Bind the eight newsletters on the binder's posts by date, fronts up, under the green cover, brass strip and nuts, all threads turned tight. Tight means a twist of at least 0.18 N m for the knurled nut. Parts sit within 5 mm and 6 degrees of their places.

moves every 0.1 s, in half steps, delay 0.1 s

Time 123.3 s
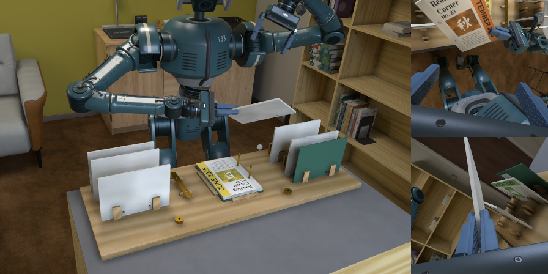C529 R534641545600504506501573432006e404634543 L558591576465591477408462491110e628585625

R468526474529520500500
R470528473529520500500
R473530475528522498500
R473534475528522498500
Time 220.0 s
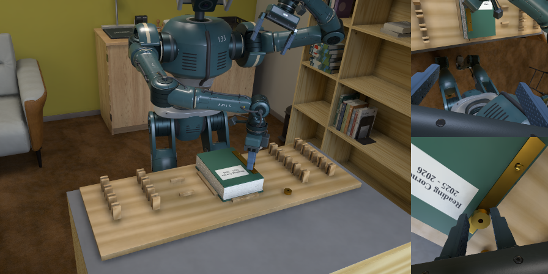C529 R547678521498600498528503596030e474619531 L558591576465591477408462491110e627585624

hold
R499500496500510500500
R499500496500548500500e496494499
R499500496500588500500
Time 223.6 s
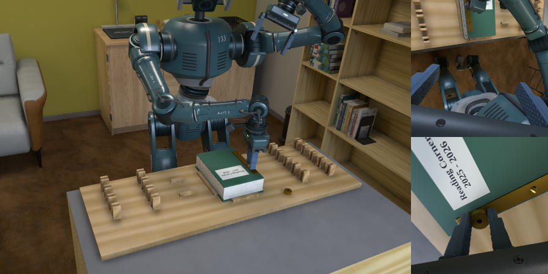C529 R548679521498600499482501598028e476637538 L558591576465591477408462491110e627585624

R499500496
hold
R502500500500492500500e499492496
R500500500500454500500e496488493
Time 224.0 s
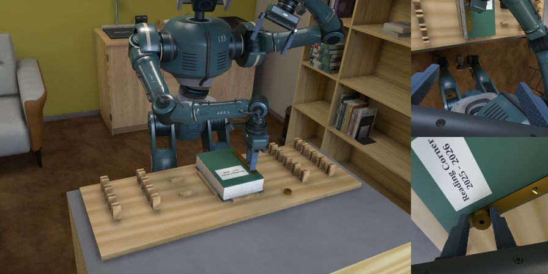C529 R547679521498600498480501598031e476637537 L558591576465591477408462491110e627585624

R500500500500414500500
R500500500500394500500
R500500500500390500500e496478489
R500500500500390500500
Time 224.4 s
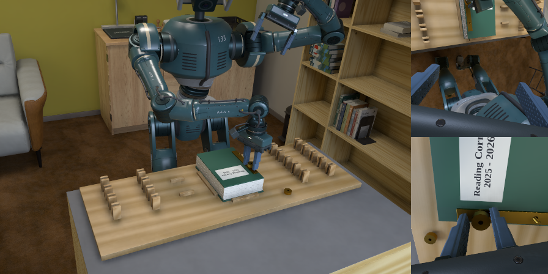C529 R547679521498600498420500560031e475633535 L558591576465591477408462491110e627585624

R500500500500390500500
R500500500500390502500
R500500502500392500500
R500500502500392500500e496482493
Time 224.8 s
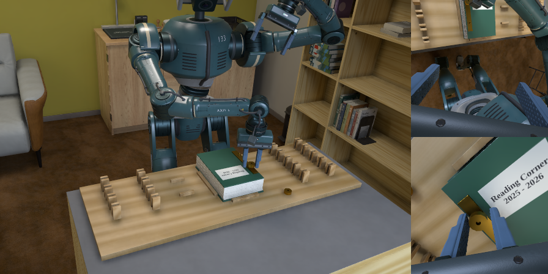C529 R547679521498600498402498481031e474630534 L558591576465591477408462491110e628585625

R500500500500392500500
R500500500500390500500
R498500500500390502500
R498498500500390502500
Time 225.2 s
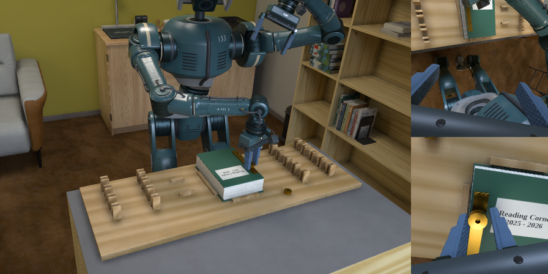C529 R547679521498600498448498414031e474627533 L558591576465591477408462491110e628585625

R500500500500392500500e503486495
R500500500500392500500
R500500500500390500500
R500500500500390500500
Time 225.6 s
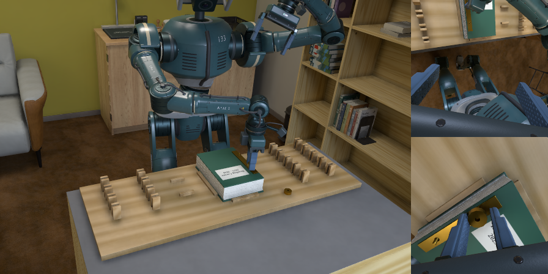C529 R547679521498600498528499404031e474624532 L558591576465591477408462491110e627585624

R500500500500392500500e501484496
R500500500500392500500
R500500500500392500500
R500500500500390500500
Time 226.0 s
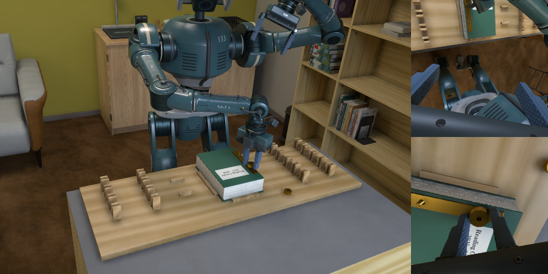C529 R547679521499600498590501456031e474622531 L558591576465591477408462491110e627585624

R500498500500390500500
R500500500500392500500e502488498
R500500500500390500500
R500500500500392500500
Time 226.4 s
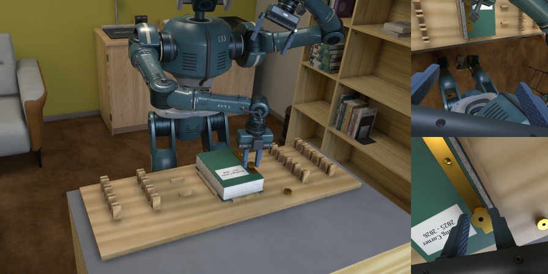C529 R547679520498600498593502537031e474620531 L558591576465591477408462491110e627585624

R500500502500392500500
R500500500500392500500
R500500500500398500500e500488498
R500500500500436500500
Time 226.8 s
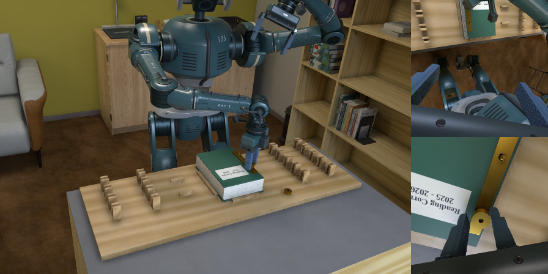C529 R547679521498600498538502593031e474619531 L558591576465591477408462491110e627585624

R500500500500478500500
R500500500
R500500500500500500469
hold
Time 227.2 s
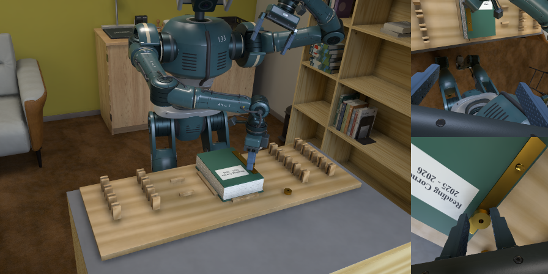C529 R547679521498600498528502596031e474618531 L558591576465591477408462491110e627585624

hold
R499500496500502500500
R499500496500510500500
R499500496500548500500
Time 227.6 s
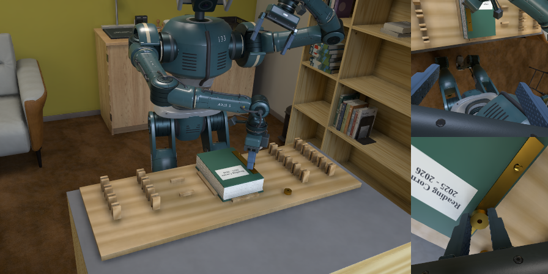C529 R547679521498600499531502595025e474618531 L558591576465591477408462491110e627585624

R499500496500588500500
R499500496500606500500
R499500496500610500500
R499500494498612500500e500502500
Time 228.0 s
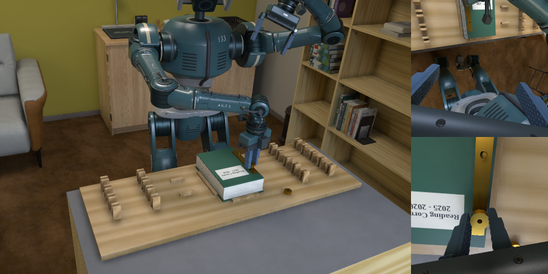C529 R548679521498600499586502551025e474620531 L558591576465591477408462491110e627585624

R499500494498612500500
R497500495498612500500
R497500495498612500500
R497500495500614500500e498504500
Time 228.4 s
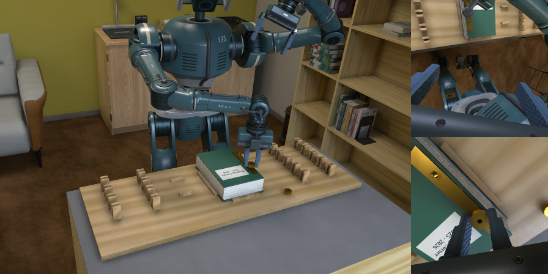C529 R548679521499600499596501471025e474622531 L558591576465591477408462491110e627585624

R497500495500612500500
R495500495498610502500
R495500495498612502500
R495500495500612502500
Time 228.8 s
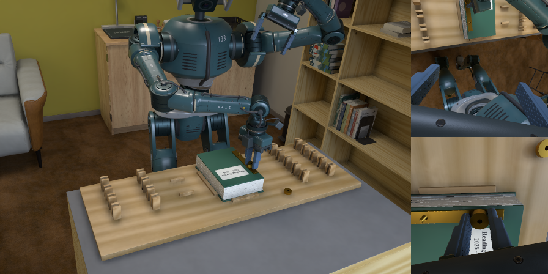C529 R548679521499600498543499410024e474624532 L558591576465591477408462491110e627585624

R495500495500612502500e498508502
R495500495500610502500
R493500495500612502500
R493500495500612500500
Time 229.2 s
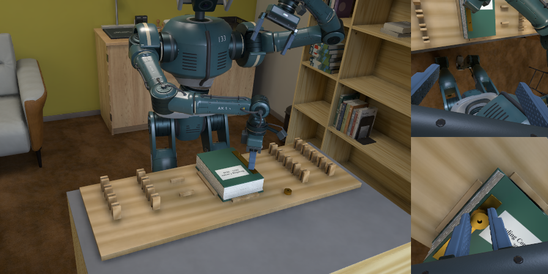C529 R548679521499600498462498408024e474626533 L558591576465591477408462491110e627585624

R493500497500610500500e498508500
R495500497500610502500
R495500497500612500500
R495500497500612500500
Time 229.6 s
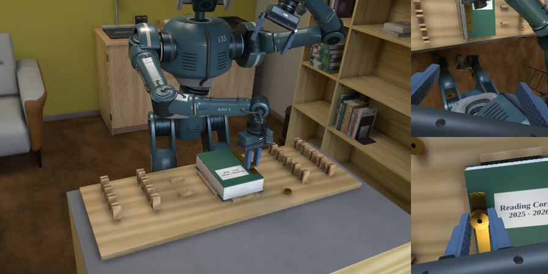C529 R548679521499600498406498466024e475629534 L558591576465591477408462491110e627585624

R495500497500612500500
R495500497500610500500e501512504
R495500497500612500500
R497500496500612500500
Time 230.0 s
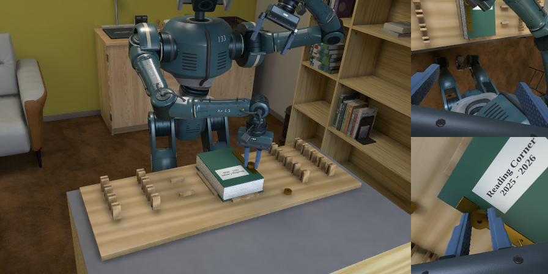C529 R548679521498600498411499546024e475632535 L558591576465591477408462491110e627585624

R497500496500612500500
R497500495500610500500e501514506
R497500495500604500500
R497500495500566500500
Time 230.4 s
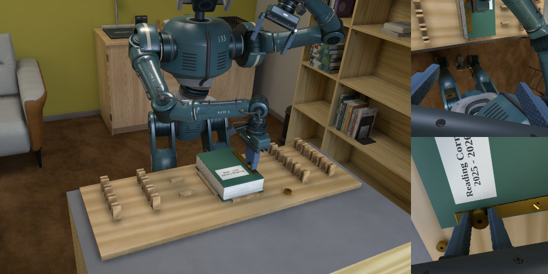C529 R548679521498600499472501596024e476636537 L558591576465591477408462491110e627585624

R497500495500524500500
hold
hold
R499500494500502500510
R499500494500502500507
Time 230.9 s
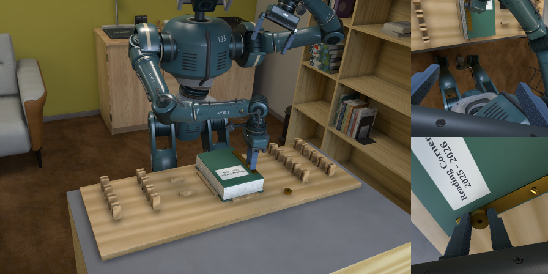C529 R548679521499600499481501598024e476637537 L558591576465591477408462491110e627585624

hold
hold
R500498500498476500500
R500500500498432500500
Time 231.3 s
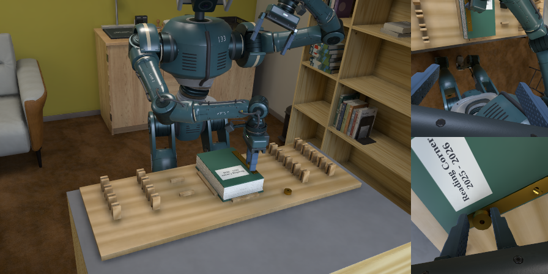C529 R547679521499600499482501598032e476636537 L558591576465591477408462491110e627585624

R500500500500400500500
R500500500502392502500e496478491
R500500500500392502500
R500500500500392500500
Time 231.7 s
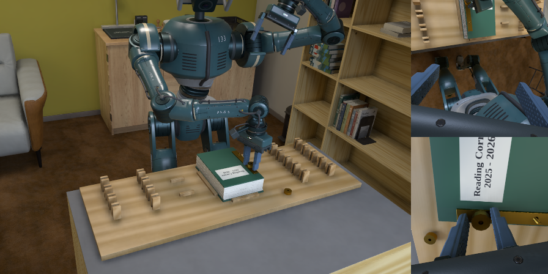C529 R547679520498600498420499559031e475632535 L558591576465591477408462491110e627585624

R500500502500392500500
R500500500500390500500e496478491
R500500500500390500500
R500500500500392500500
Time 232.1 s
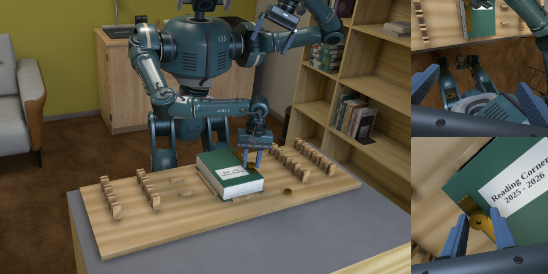C529 R547679521498600498400498491031e474629534 L558591576465591477408462491110e627585624

R500500502502392500500
R500500500500392502500
R500500500500390500500
R500500500500390500500e499482494
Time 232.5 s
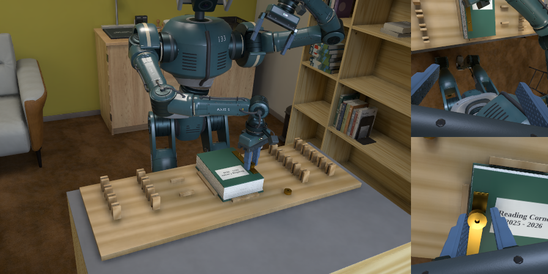C529 R547679520498600498439498421032e474627533 L558591576465591477408462491110e627585624

R500500500500390500500
R500498500500390500500
R500500502500390500500
R500500500500390500500
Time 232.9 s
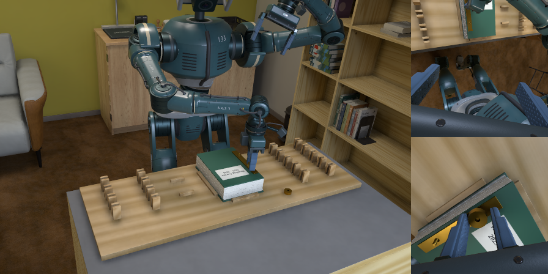C529 R547679521499600498528499404031e474624532 L558591576465591477408462491110e627585624

R500500500500392500500
R500500500500392500500e501482496
R500500500500390500500
R500500500500390500500
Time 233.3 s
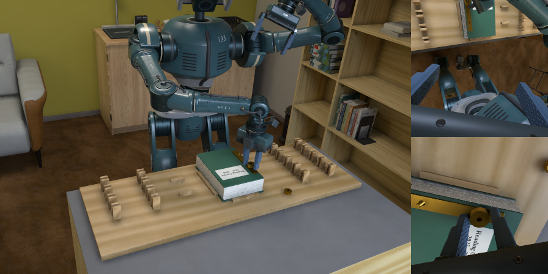C529 R547679521498600498590501456031e474621531 L558591576465591477408462491110e627585624

R500500500500392500500
R500500500500392500500
R500500500500390500500
R500500500500392500500e500488498
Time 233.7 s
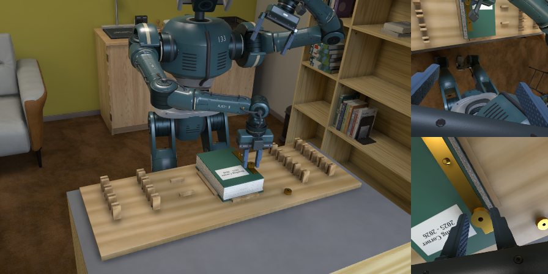C529 R547679520498600498593502536031e474620531 L558591576465591477408462491110e627585624

R500500500500390500500
R500500500500392500500
R500500502500416500500
R500500500500458500500
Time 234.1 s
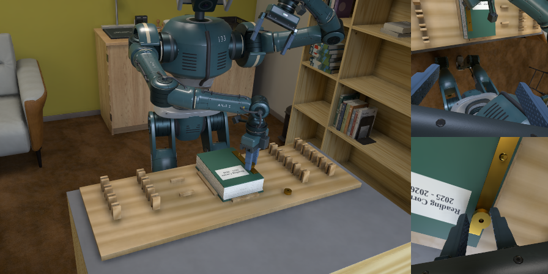C529 R547679521498600498539502592031e474619531 L558591576465591477408462491110e627585624

hold
hold
R500500500500502500469
hold
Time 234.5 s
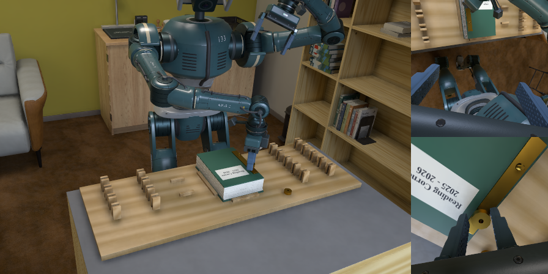C529 R547679520498600498529502596031e474619531 L558591576465591477408462491110e627585624

hold
hold
R499500496500526500500
R499500496500570500500
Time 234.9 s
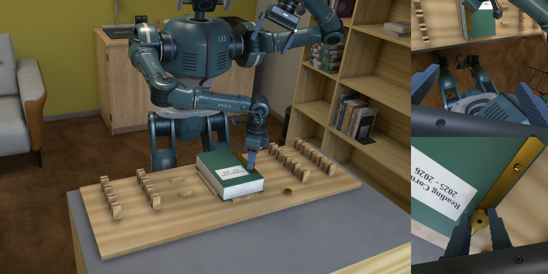C529 R547679521498600498531502595025e474619531 L558591576465591477408462491110e627585624

R499500496500600500500e500500500
R499500496500608500500
R499500496500612500500
R497500496500612500500
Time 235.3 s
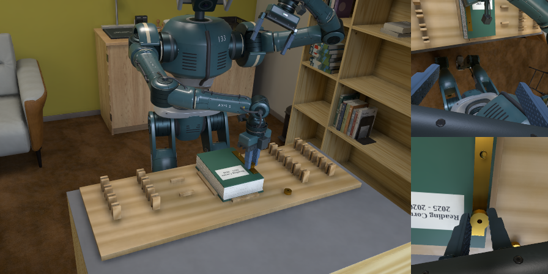C529 R548679521498600499586502551025e474620531 L558591576465591477408462491110e628585625

R497500495498612500500
R497500495498610500500e500502500
R497500495498610500500
R497500495500612500500
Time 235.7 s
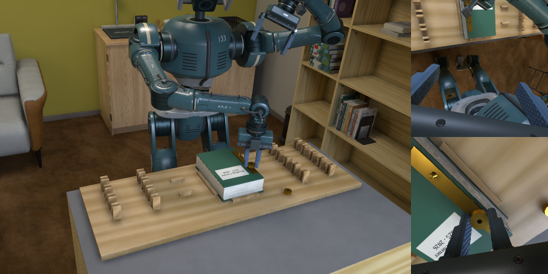C529 R548679521499600499598501481025e474621531 L558591576465591477408462491110e628585625

R495500495500612500500
R495500495498612502500e498504500
R495500495498612502500
R495500495500610502500
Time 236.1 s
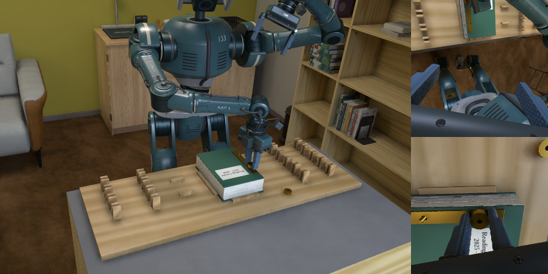C529 R548679521499600499552499414025e474623532 L558592576465591477408462491110e628585625

R495500495500610502500
R495500495500612502500
R495500497500612502500e498508502
R495500497500610502500
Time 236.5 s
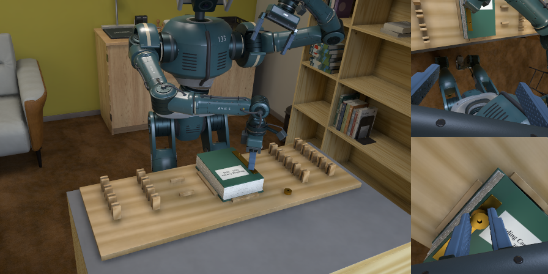C529 R548679521499600498462498407025e474626533 L558591576465591477408462491110e627585624

R495500497500612500500
R495500497500612500500
R495500497500612500500
R495500497500610500500e498508502
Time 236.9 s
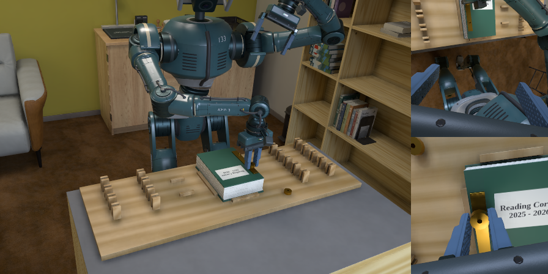C529 R548679521499600498406498466025e475630534 L558591576465591477408462491110e627585624

R495500497500610500500
R495500497500612500500
R495500497500612500500
R497500496500612500500
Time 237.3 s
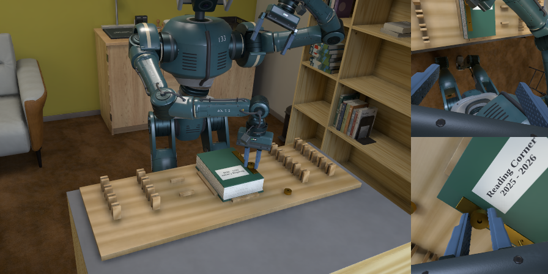C529 R548679521498600498411499546025e475633535 L558591576465591477408462491110e627585624

R497500496500612500500e503512505
R497500495500612500500
R497500495500586500500
R497500495500542500500
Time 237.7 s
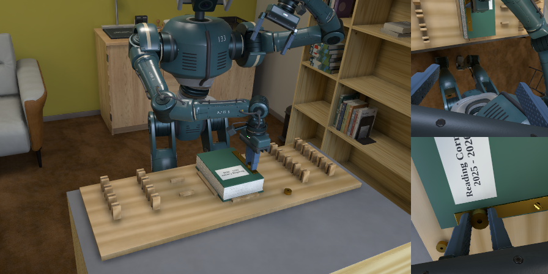C529 R548679521499600499472501596025e476636537 L558591576465591477408462491110e627585624

hold
R497500495500504502500
hold
hold
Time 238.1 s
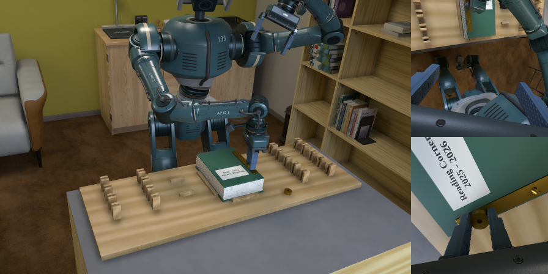C529 R548679521498600499482501598025e476636537 L558591576465591477408462491110e627585624

R497500495500502500510
R497500495500502500507
hold
hold
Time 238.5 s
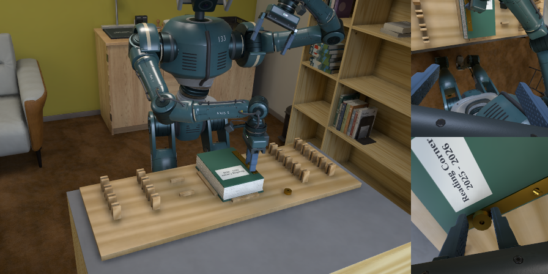C529 R547679520499600499482501598032e475636537 L558591576465591477408462491110e627585624

R502486500 L503510493500500500460
R500464500 L506526478500498500460
R490446500 L513544461502492498460
R471434500 L518558445502482498460
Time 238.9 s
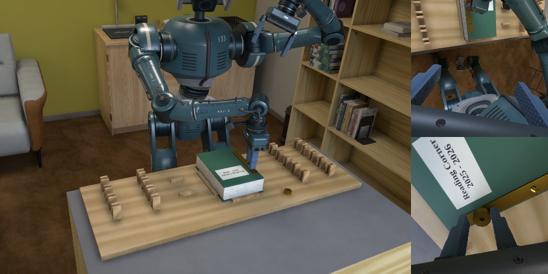C529 R547674521498600499483501598032e475634536 L559595572465591477408462490097e628587624

R445442499 L520570437503464495460e500512492
R418464500498500500500e428498476 L523578432505444493460e497504486
R402484499e402488471 L525580430509430492466
R398494498e392472471 L525580432511420494500
